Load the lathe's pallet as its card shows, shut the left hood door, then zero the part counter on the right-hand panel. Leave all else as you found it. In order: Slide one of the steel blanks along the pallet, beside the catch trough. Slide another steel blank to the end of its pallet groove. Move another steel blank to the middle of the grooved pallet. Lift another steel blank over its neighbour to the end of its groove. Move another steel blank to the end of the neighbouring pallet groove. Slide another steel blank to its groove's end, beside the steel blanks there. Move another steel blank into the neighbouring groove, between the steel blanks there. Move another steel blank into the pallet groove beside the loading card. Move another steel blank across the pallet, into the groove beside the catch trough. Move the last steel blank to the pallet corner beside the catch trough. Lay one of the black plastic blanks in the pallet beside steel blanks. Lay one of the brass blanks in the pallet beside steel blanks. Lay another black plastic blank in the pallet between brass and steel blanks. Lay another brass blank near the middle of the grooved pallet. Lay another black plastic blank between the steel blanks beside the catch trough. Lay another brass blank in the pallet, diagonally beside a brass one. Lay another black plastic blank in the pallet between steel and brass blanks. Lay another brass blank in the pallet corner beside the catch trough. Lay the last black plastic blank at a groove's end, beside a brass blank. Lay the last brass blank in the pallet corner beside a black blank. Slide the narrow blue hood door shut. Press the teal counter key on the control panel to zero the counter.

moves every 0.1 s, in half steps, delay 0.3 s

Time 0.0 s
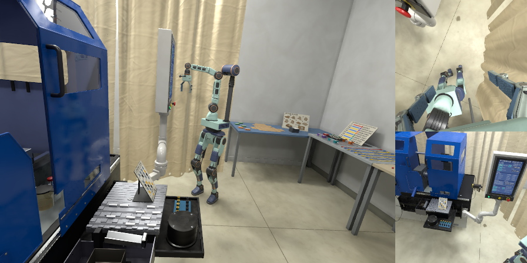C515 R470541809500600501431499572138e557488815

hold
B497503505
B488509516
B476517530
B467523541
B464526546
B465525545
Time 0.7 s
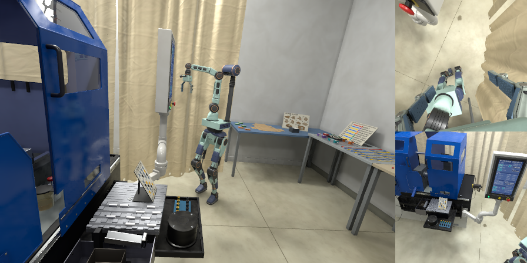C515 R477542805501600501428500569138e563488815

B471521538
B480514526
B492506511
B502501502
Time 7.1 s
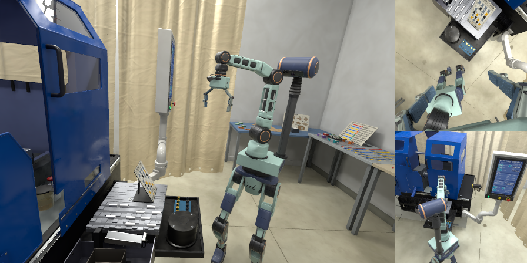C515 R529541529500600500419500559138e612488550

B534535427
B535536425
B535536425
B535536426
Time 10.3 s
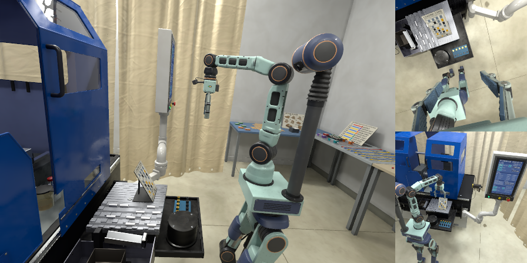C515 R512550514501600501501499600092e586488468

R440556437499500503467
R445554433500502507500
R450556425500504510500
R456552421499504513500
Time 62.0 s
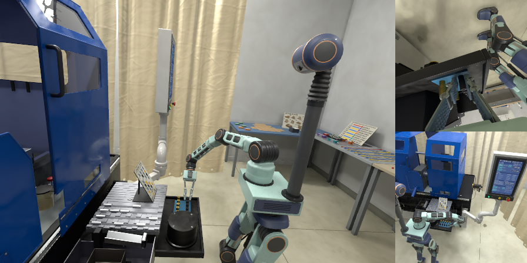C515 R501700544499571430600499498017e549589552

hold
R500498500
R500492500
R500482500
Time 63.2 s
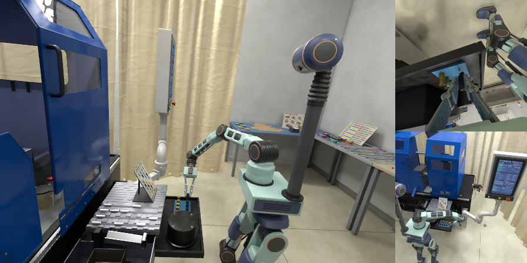C515 R501693544499571429600500498016e551582553

R499480498507492507500e513466505
R497462492513488513500
R494448485518482519500
R491446472521480520500
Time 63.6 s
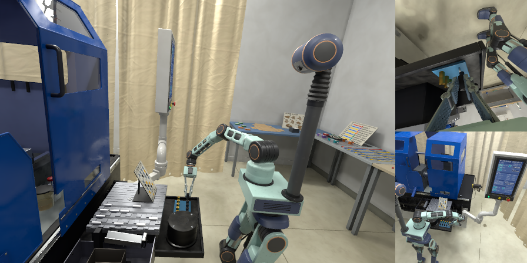C515 R501691544499572431600502501016e552579554

R489446462521478520500
R482452442518478519500
R475456427518480519500
R472460415518480519500
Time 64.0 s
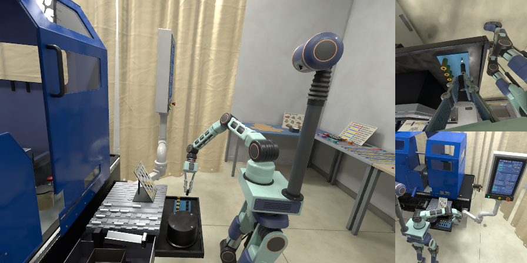C515 R499680538497582443597516517016e555558553

R471462411518480519500e491434465
R474464411517480518500
R473462410517480518500
R473462410518480519500
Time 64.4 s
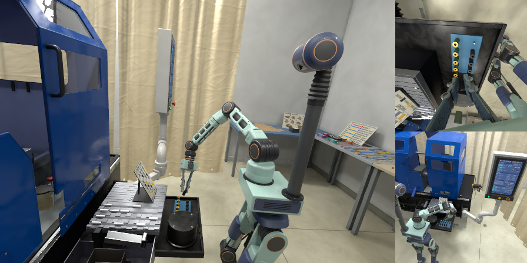C515 R493671520492589455590526535016e554540546

R472464408518480519500
R472464408518480519500
R473464410517480518500
R473464410518480519500
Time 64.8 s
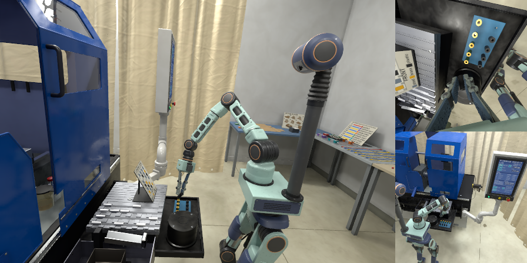C515 R487663500485593466579532553016e547526533

R473466410518480519500
R465470413518480519500
R456474421519480521500
R447480432519478521500
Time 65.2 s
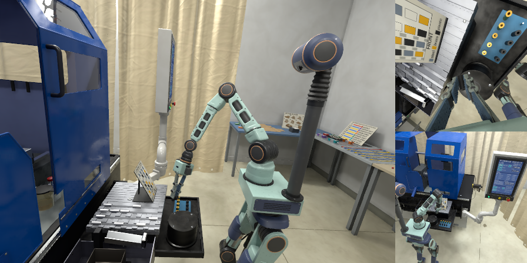C515 R480655480475594476564534568016e539513512

R437486439520478523500
R426492451520480523500
R418498461522480521500
R413504467522480521500
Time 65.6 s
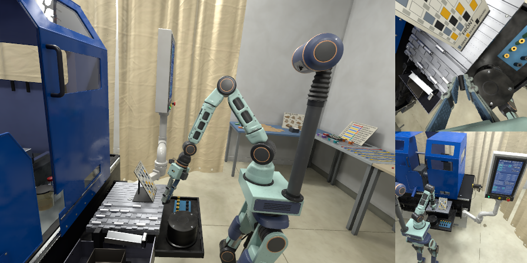C515 R468650464463592484546532583016e532508487

R409506472522480521500
R407508473522478521500
R408508475520478523500
R408510475520480523500e472548415
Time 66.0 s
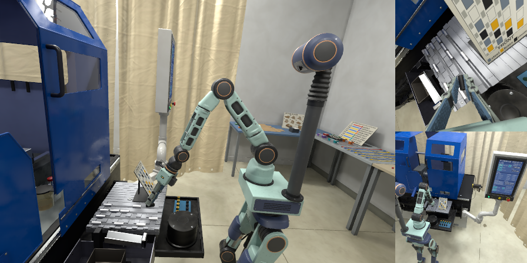C515 R449651456451587492527524593016e524512466

R410510474520480523500e474554416
R412510473521480524500e475558427
R415512478520482523500e475560437
R434522484516486516500e476558451
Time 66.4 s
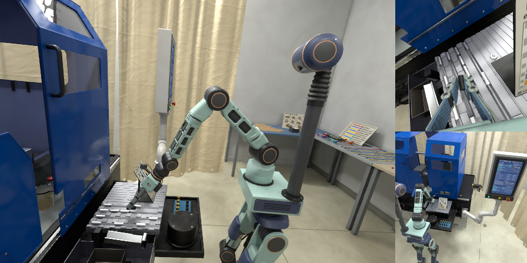C515 R429652450439579495508512599016e518522450

R460532491509490510500
R482534498
R497528502
R502516503
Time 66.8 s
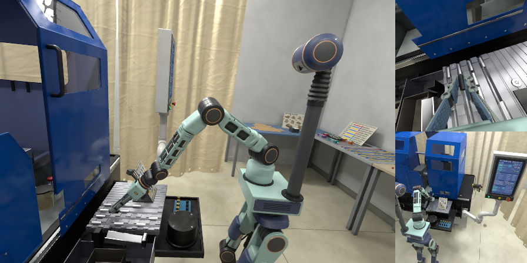C515 R414656446430571496495501600016e513534440

R502506503
R501502502502500499500
hold
R500500500
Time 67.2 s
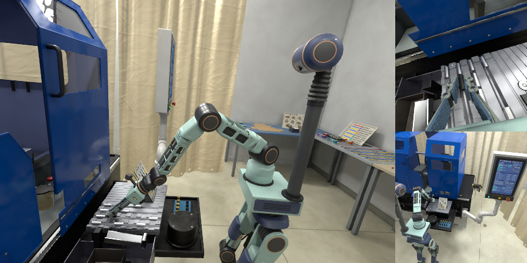C515 R414660446429571496495501600016e511537439

hold
R499506498
R501512497500502500500
R501510497
R500506500501500502513
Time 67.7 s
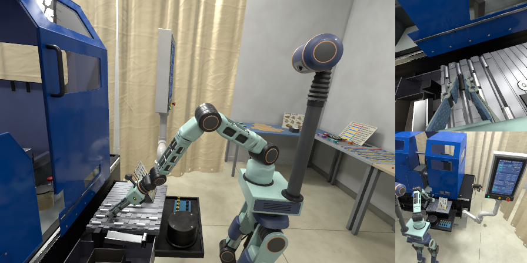C515 R414660446430571496495500600016e511538438

R500504500
hold
hold
R500496500
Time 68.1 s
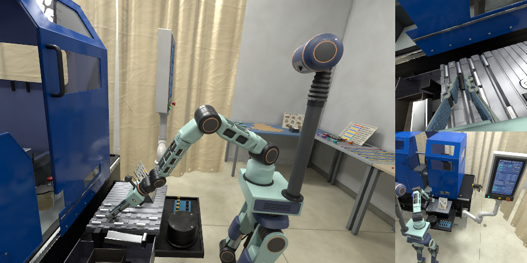C515 R414662445429571497495500600019e511539436

R500488500
R504478502497500499500
R522472507494506494500
R542470512491512490500
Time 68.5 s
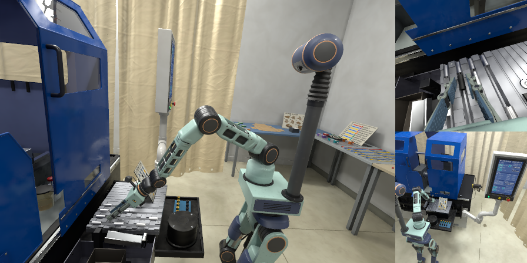C515 R414662445429570497495500600030e511538437

R566478518485516486500
R582488524480520482500
R588494527477520480500
R590494526477522480500
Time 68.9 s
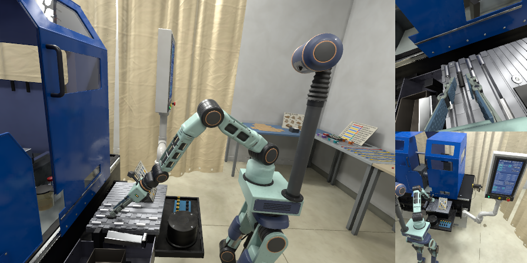C515 R420656447433574497502505600030e515528442

R588494527478522479500
R589496524478520479500
R588496527478520479500
R587496528478522479500
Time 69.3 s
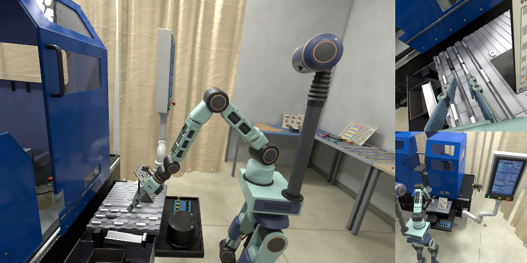C515 R440654453443582495520520596030e521517457

R585498529478522479500
R580500536478520479506
R570506547478520479500
R557510556477522480500
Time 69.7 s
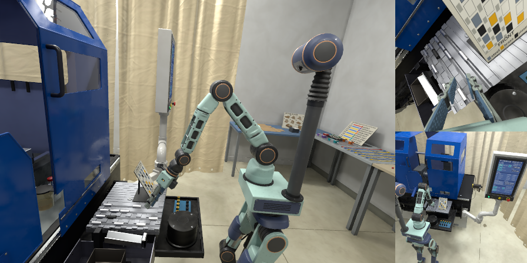C515 R459653459455589489539530587030e527510474

R545516566477522480500
R535520577477522480500
R522526586478522481500
R513530595478522481500
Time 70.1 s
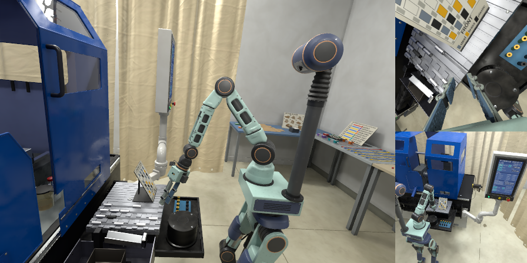C515 R474654470466592481558536573036e534511501

R512530596478520481500
R512530596478520481500e552576605
R512532596480520482500e545574585
R512532596480522482500
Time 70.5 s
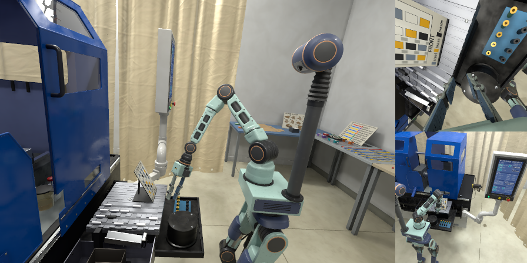C515 R479659487475593472573537558036e541520523

R512532593480522482500
R512532593480522482500
R512532593480522482500
R513534595479522480500
